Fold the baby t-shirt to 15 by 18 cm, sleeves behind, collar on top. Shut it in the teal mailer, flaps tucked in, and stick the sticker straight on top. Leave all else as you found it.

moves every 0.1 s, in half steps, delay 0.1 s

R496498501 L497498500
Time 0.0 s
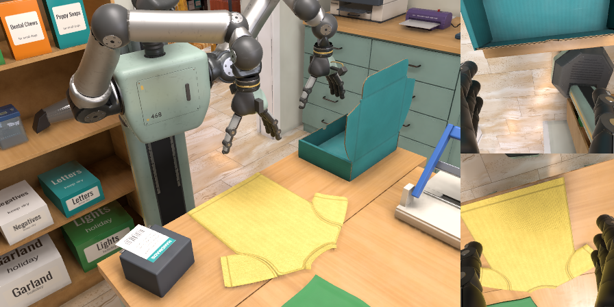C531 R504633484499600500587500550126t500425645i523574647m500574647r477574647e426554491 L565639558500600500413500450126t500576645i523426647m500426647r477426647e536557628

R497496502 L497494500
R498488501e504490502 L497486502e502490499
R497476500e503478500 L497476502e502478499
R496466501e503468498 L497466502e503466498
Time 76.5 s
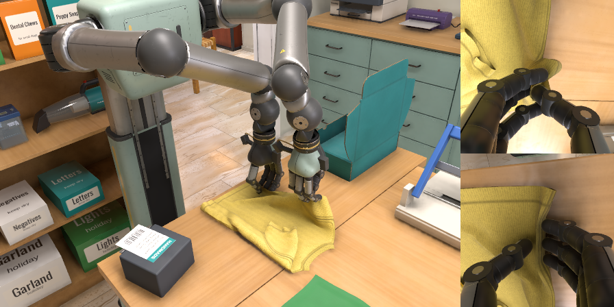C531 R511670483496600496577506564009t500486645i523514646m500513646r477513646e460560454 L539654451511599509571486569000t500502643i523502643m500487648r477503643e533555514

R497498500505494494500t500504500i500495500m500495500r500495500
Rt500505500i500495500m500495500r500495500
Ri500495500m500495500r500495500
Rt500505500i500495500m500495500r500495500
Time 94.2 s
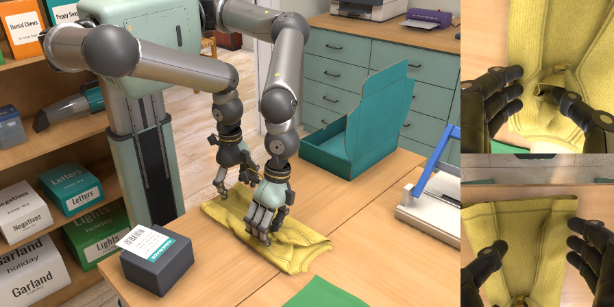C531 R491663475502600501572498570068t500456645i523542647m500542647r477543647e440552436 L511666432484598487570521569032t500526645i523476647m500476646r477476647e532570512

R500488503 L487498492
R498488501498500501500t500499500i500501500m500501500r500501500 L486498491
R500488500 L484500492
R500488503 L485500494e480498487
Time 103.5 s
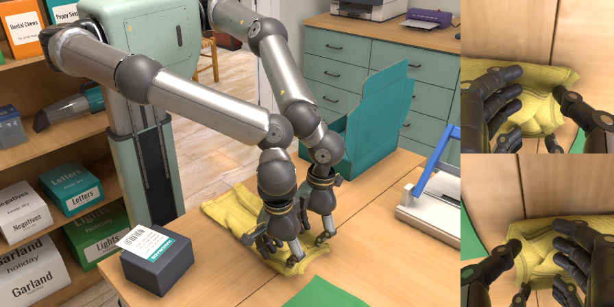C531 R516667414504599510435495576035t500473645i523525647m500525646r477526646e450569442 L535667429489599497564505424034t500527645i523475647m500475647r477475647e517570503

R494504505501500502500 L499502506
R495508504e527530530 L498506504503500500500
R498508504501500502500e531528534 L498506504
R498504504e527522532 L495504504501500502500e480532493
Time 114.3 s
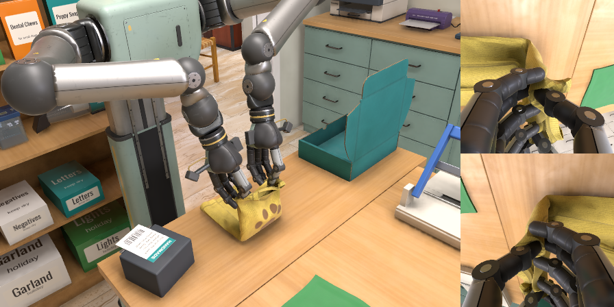C531 R495645439533594487438531572000t500496642i523501643m500512647r477501644e406561420 L513644454507594465561468428000t500505642i523499643m500487648r477499643e549547533

R472510533492500489500 L472508533487502492500e505508504
R472512533492498489500 L474512535487500492500e502508499
R474514532492498489500 L474514535488500494500
R474514532490498487500 L474512532488502494500
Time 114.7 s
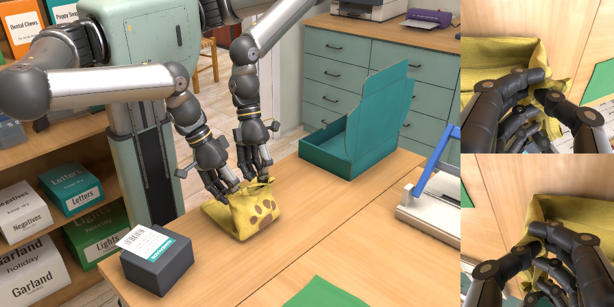C531 R489647446541589481441542569000t500496642i523501643m500512647r477501644e402563419 L508646461512589456559458431000t500505642i523499643m500487648r477500643e550547534

R476514531490498490500 L476514531487502492500
R478516527491500492500e503514500 L479514528490502493500
R479516526493500490500e500512497 L480516527490500493500
R481516524493498490500e497520500 L481518524491500494500t500491496
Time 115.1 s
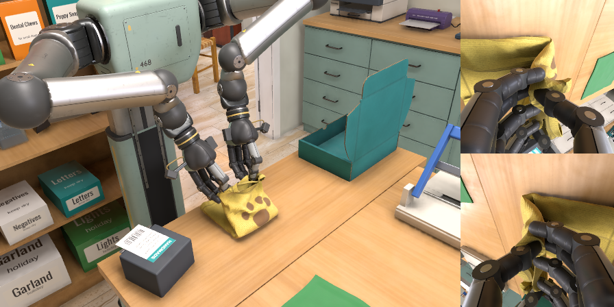C531 R483651453549584475445552565000t500496642i523500643m500512647r477501644e401568419 L502649468516584448555448435000t500505642i523499643m500487648r477500643e548550530

R480520523492498493500e500528500 L481520524491502494500
R482520523492500493500e506530501 L481518522491502494500
R484520522492500493500m500487495e507528502 L483518520491500494500
R484522522492498493500 L484522519494500495500
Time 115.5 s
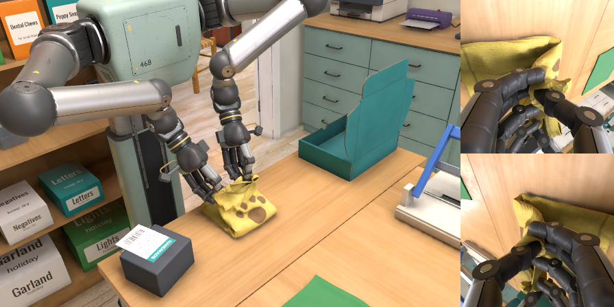C531 R480654457553580471447558562000t500496642i523500643m500512648r477501644e402572419 L499653472519579442553442438000t500505642i523499643m500487648r477500643e546553526

R486520518494498492500 L486520518494500495500
R488520517495500494500 L488518517494500495500
R489516516496500495500 L488516514494500495500
R492514516496498495500 L491516514495500496500
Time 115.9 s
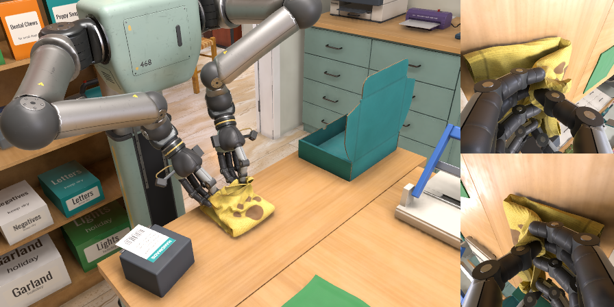C531 R477659460558575468450563559000t500496642i523500643m500512647r477501644e401579419 L496658475522576438550437441000t500505642i523499643m500487648r477500643e540558520

R492514513496498495500e476506501 L492514513495500496500
R494512512495498496500e489492498 L493514510496500498500
R494508509e496484498 L492510509496500498500
R496502505499500498500e497482500 L496504508
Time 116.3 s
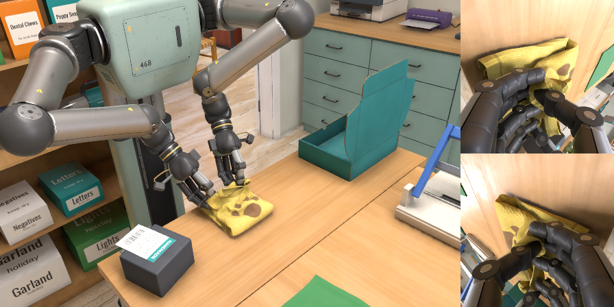C531 R475663463560573466451566556000t500496642i523500643m500512647r477501644e397581419 L494662477523573436549434443000t500505642i523499643m500487648r477500643e536563515

hold
hold
hold
hold
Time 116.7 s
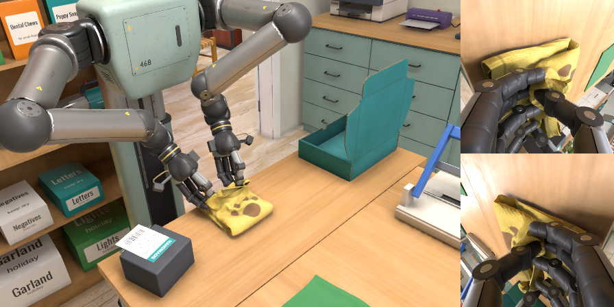C531 R475664463560572466452567556000t500496642i523500643m500512647r477501644e396579419 L494662478524572435548433443000t500505642i523499643m500487648r477500643e534565513

hold
R502498503 L498498501
R504498505 L497498500
hold
hold
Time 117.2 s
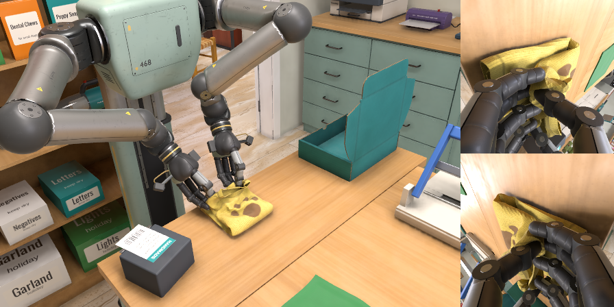C531 R475664463560572466452567556000t500496642i523500643m500512647r477501644e396580419 L493662477524572435548433443000t500505642i523499643m500487648r477500643e534565513

hold
hold
R495500506 L498502507
R490502510501502502500 L497504510501500502500
R488504511 L496504511503500500500
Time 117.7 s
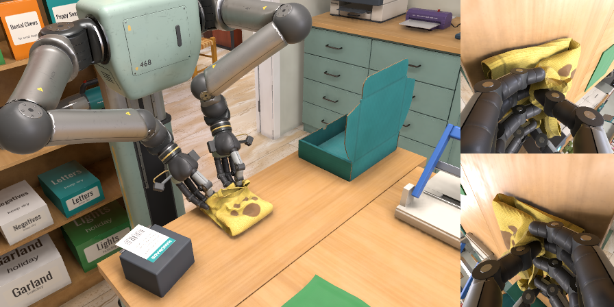C531 R474664464560572466452567557000t500496642i523500643m500512647r477501644e396581419 L493663478523573435549434443000t500505642i523499643m500487648r477500643e534565514

R488504511500502503500e490534503 L494502509503500500500
R490502510e483542508 L496502508
R492502509502502503500e483546508 L496502508501500502500
R494502509e481548512 L496500508503500500500
